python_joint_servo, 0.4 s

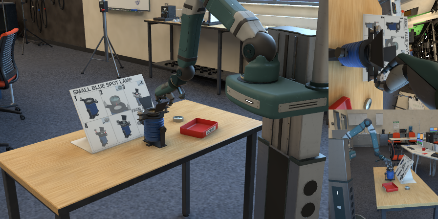R joints 71 47 123 -39 -49, 216 -504 178, -32 -47 -82, 83 -56 0, 11, tips 16 28 124, 16 65 125, 7 44 66. Torso joints 815. Base. Camera 846 1191 745, -33 -89 -31, -94 35 -2
arm.servo_j([1.241, 0.826, 2.142, -0.683, -0.854])
arm.gripper.move(0.011)
arm.move_thumb(0.016, 0.028, 0.124)
arm.move_index(0.016, 0.065, 0.125)
arm.move_middle(0.007, 0.044, 0.066)
torso.move(0.815)
base.move(0.000, 0.000, 0.000)

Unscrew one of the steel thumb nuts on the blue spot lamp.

arm.servo_j([1.260, 0.797, 2.087, -0.493, -0.598])
arm.gripper.move(0.016)
arm.move_thumb(0.016, 0.024, 0.124)
arm.move_index(0.017, 0.068, 0.125)
arm.move_middle(0.007, 0.044, 0.068)
